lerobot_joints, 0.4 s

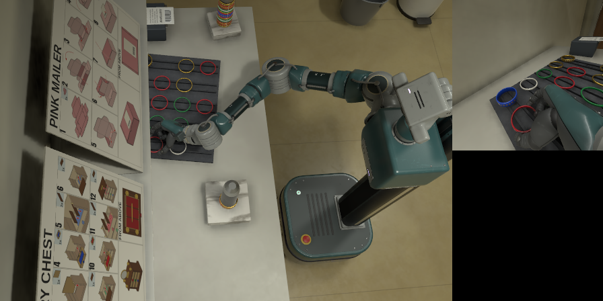R joints 60 30 -67 78 11 -71 132, 755 -159 22, 63 27 -73, 40 -92 0, 37, tips 15 10 124, 15 80 125, 6 44 72, -10 40 64, -21 39 57. Torso joints 622. Base. Camera 687 458 1514, -11 -36 -93, -99 10 8
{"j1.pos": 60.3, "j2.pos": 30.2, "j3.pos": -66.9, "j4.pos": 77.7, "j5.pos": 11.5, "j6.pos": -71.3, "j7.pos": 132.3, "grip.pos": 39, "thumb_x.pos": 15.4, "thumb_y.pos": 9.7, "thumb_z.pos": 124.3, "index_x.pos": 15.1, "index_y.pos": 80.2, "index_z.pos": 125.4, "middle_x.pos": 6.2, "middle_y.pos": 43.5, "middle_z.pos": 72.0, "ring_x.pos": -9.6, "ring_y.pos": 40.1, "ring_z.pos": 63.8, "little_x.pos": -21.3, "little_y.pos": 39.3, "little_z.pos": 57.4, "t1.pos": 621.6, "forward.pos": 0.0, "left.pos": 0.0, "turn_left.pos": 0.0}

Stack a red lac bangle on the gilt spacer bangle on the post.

{"j1.pos": 60.8, "j2.pos": 30.4, "j3.pos": -67.3, "j4.pos": 78.0, "j5.pos": 12.0, "j6.pos": -71.6, "j7.pos": 132.4, "grip.pos": 23, "thumb_x.pos": 14.4, "thumb_y.pos": 15.7, "thumb_z.pos": 124.3, "index_x.pos": 15.5, "index_y.pos": 76.0, "index_z.pos": 125.2, "middle_x.pos": 6.2, "middle_y.pos": 43.5, "middle_z.pos": 68.2, "ring_x.pos": -9.5, "ring_y.pos": 41.0, "ring_z.pos": 60.8, "little_x.pos": -21.3, "little_y.pos": 40.3, "little_z.pos": 54.9, "t1.pos": 622.2, "forward.pos": 0.0, "left.pos": 0.1, "turn_left.pos": 0.0}
